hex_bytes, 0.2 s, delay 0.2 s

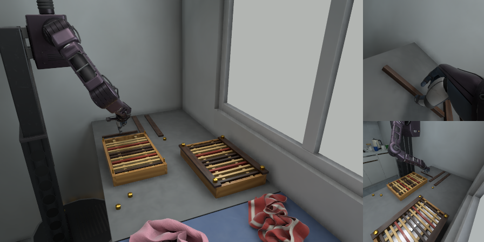R -349 581 1279, -6 99 13, -37 -14 92, 13, tips 12 21 104, 13 57 105, 5 37 62, -8 33 55, -18 33 50. Base. Camera 614, 0 38 92, 100 1 0

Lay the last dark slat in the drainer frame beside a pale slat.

8097FF835800800800D57800800800800800800800800800800800800800800800800800800
